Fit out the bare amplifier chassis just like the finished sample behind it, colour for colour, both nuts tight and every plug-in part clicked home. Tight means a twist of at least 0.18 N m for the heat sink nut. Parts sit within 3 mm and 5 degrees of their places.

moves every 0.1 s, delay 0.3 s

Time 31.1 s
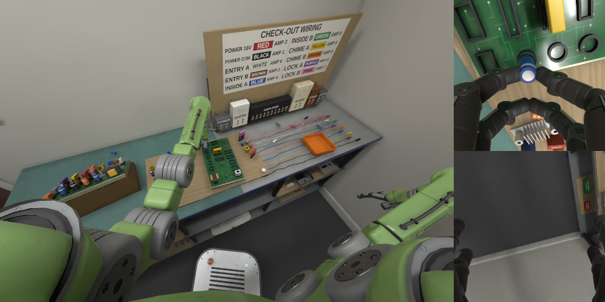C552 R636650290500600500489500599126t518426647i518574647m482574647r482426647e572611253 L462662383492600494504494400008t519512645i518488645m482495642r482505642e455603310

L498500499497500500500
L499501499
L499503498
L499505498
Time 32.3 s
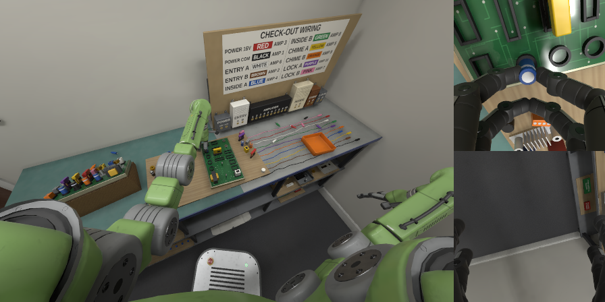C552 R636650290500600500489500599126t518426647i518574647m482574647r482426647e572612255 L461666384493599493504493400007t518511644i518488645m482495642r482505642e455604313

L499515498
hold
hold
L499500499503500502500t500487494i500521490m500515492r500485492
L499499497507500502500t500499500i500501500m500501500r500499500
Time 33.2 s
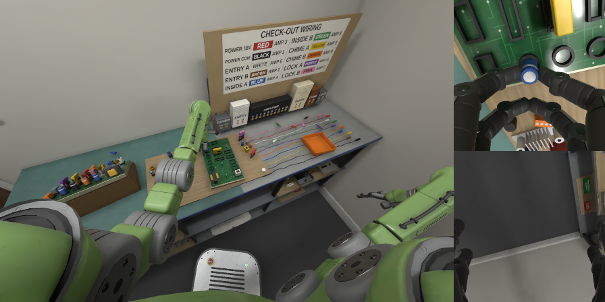C552 R636650290500600500489500599126t518426647i518574647m482574647r482426647e572611254 L461665383492600499504499400013t518514645i518485646m482494643r482507643e455607307

L496494498t500510501i500492500m500487502r500513502
L492492498500498500500t500513502i500487500m500482503r500518503
L478492496500492500500t500510502i500488500m500483503r500517503
L464493495500486500500t500505501i500494500m500489502
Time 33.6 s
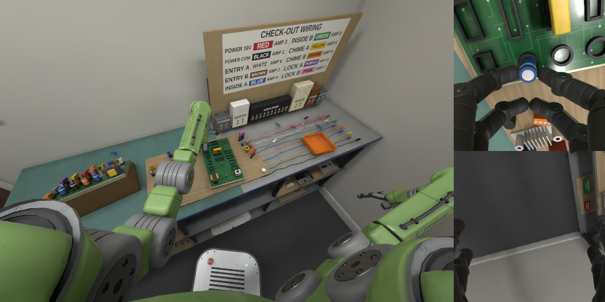C552 R636650290500600500489500599126t518426647i518574647m482574647r482426647e572611253 L461664382492600499504500400020t518518645i518481646m482490643r482510643e454607306

L456495494500483500500i500499500m500494501r500505501
L453496493500483500500r500503500
L452498493500483500500r500502500
L453500493500482501500
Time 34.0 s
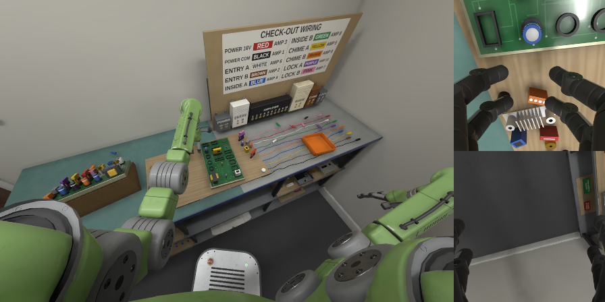C552 R636650290500600500489500599126t518426647i518574647m482574647r482426647e572611254 L447661381492600498523500403041t518528646i518471646m482473646r482527646e448606305

L454501494500482501500
L454503494500482500500e480500503
L456505494500483500500e480501503
Re500499501 L461507494500485501500e483502503
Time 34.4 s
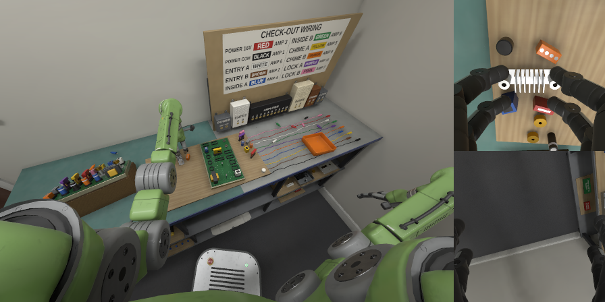C552 R636650290500600500489500599126t518426647i518574647m482574647r482426647e572611254 L427661378492600496548500412041t518528646i518471646m482472646r482528646e440605304

L474507496500491501500
L488508497500496500500
L497504499
L500501499
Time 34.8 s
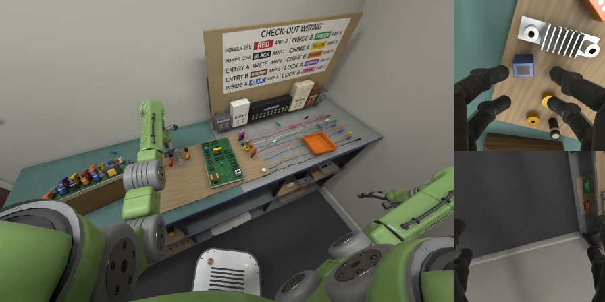C552 R636649290500600500489500599126t518426647i518574647m482574647r482426647e572610253 L411664376494600494565500424041t518528646i518471646m482472646r482528646e433605305

hold
hold
L500506499500499501500t500498500i500502500m500502500r500498500
L500513499500498501500t500492500i500508500m500508500r500492500
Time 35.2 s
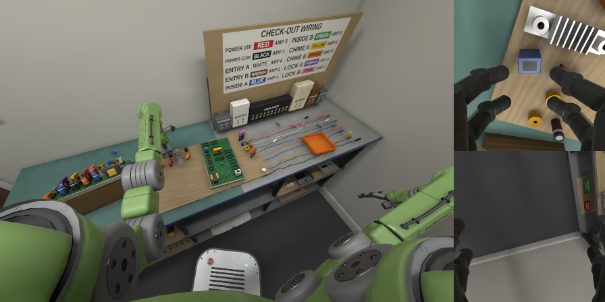C552 R636649290500600500489500599126t518426647i518574647m482574647r482426647e572610253 L410665376494600494566500425041t518528646i518471646m482472646r482528646e432606305

L500512499t500488500i500511500m500512500r500489500
L500507499t500488500i500511500m500512500r500489500
L500503499t500490500i500512500m500511500r500488500
L500501499t500496498i500507498m500506498r500494498
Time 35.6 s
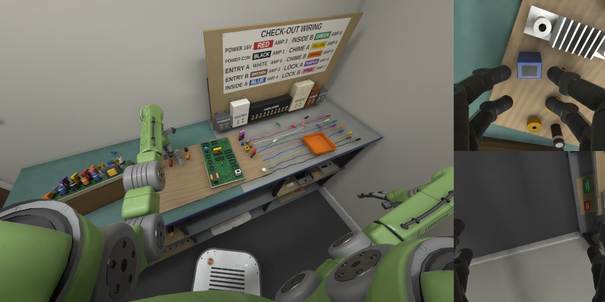C552 R636649290500600500489500599126t518426647i518574647m482574647r482426647e572610253 L410669376493600494568500426028t518521646i518477646m482478647r482522646e432607305

Lt500486493i500521490m500517491r500483491
Lt500476487i500534481m500527483r500473483
Lt500474486i500536479m500526483r500474484
L500498499t500472486i500537480m500523487r500477487
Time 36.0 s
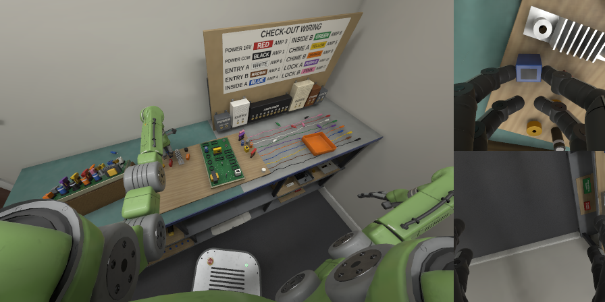C552 R636649290500600500489500599126t518426647i518574647m482574647r482426647e572610254 L410670377493600494568500426021t518518647i518481647m482491644r482510644e432608305

L500486499
L502475499501501500500
L512474496500508500500m500523486
L525480493500516500500
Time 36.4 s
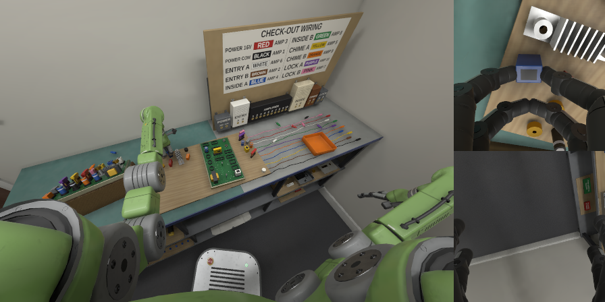C552 R636649290500600500489500599126t518426647i518574647m482574647r482426647e572610253 L410668376493600494568500426019t518517646i518481646m482495641r482505641e432607305

L540486491500526500500
L552491490499534500500
L558495489499537500500
L558496489499538500500
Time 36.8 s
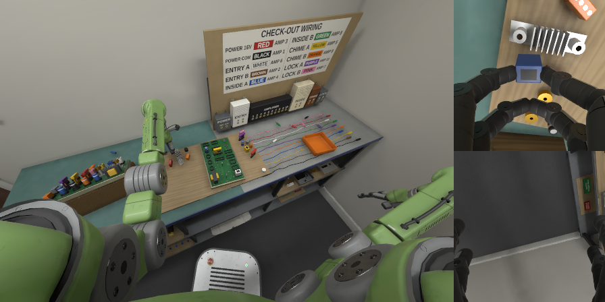C552 R636649290500600500489500599126t518426647i518574647m482574647r482426647e572610253 L421659374492600497548501413019t518516646i518481646m482495642r482505641e438606300

L559496489499538500500
L560494489499538499500
L561492489499538499500
L561491489499538500500
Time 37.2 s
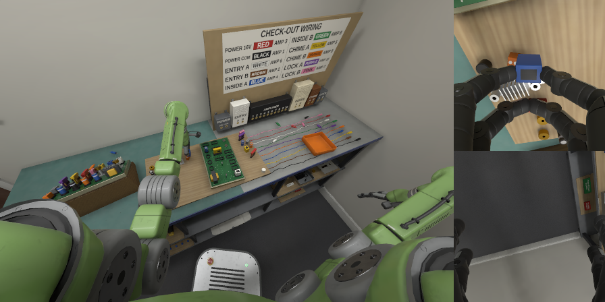C552 R636649290500600500489500599126t518426647i518574647m482574647r482426647e572610254 L446656370490599502494501400019t518516646i518481646m482495642r482505641e448609293

L562492488499538500500
L563493488499538499500
L563498488499538499500
L560505487499536499500
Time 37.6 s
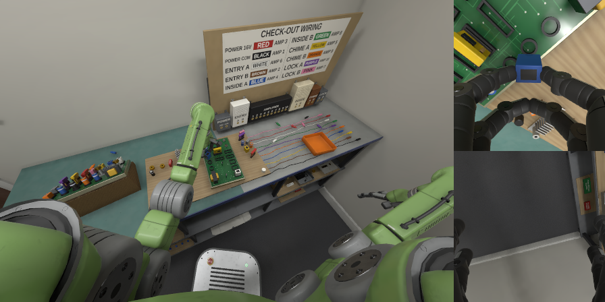C552 R636649290500600500489500599126t518426647i518574647m482574647r482426647e572610254 L473653365492599506440500420019t518516646i518481646m482495642r482505641e458610290

L549513489500529499500
L535518492500521499500
L518518496500511499500
L504515498500504499500
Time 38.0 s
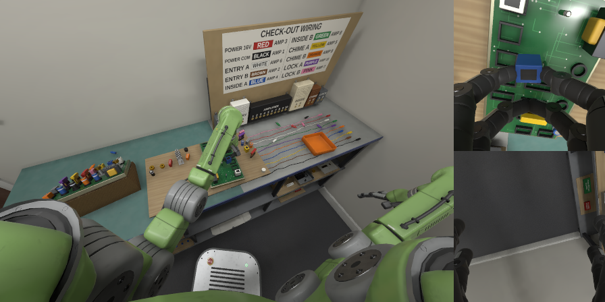C552 R636649290500600500489500599126t518426647i518574647m482574647r482426647e571610254 L499655361495600508408499461019t518516646i518481646m482495642r482505641e467611289

L498508499
hold
hold
L499500499
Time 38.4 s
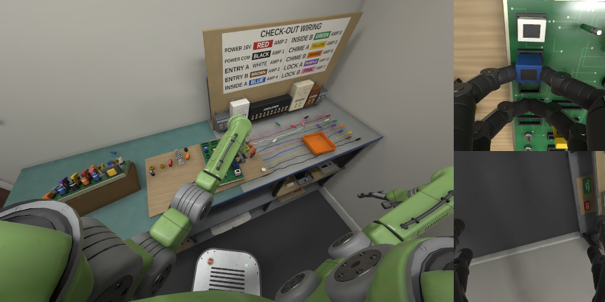C552 R635649290500600500489500599126t518426647i518574647m482574647r482426647e571610254 L504662360497600508404499471019t518516646i518481646m482495642r482505641e469615288

Li500539478m500524485r500476485
L498499500t500472485i500540477m500525484
L498499500501499499500
L498500499
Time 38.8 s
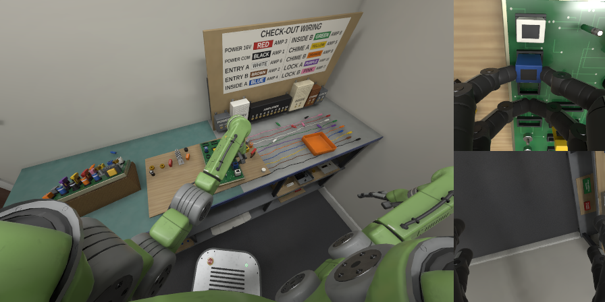C552 R636649290500600500489500599126t518426647i518574647m482574647r482426647e571610254 L504662360497600508404500471019t518516646i518481646m482495642r482505641e469615288

L498502499
L499505499
L499507499
L499509499
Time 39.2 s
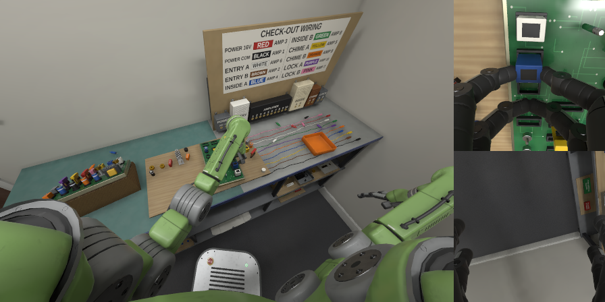C552 R636649290500600500489500599126t518426647i518574647m482574647r482426647e572610254 L504662360498600509405501470019t518516646i518481646m482496642r482505641e468615288

L499510499
L500512499
L500514499
L499512499
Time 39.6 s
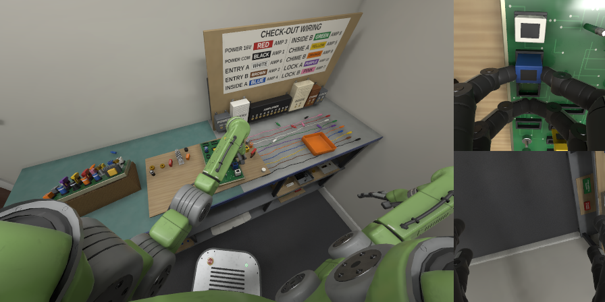C552 R636649290500600500489500599126t518426647i518574647m482574647r482426647e572611254 L504664361498600510405501470019t518516646i518481646m482496642r482505641e468616289

L499512499
hold
L499512499
hold
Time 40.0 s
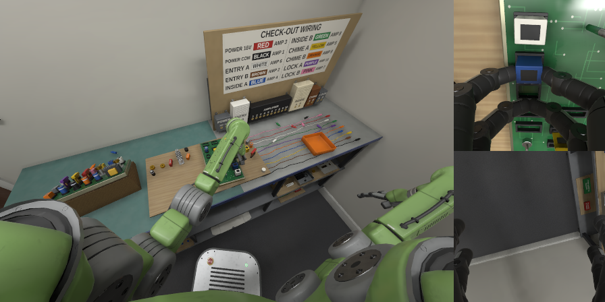C552 R636649290500600500489500599126t518426647i518574647m482574647r482426647e572611255 L504665361498600509405501470019t518517645i518482645m482496642r482505641e468617290

hold
L499502500t500485494i500522492m500513493r500487493
L499503499499500501500t500500501i500501500m500501500r500499500
L500504499t500501500i500499500m500499500r500501500
L499502498t500501500m500499500r500501500
Lt500501499i500498500m500499500r500501500
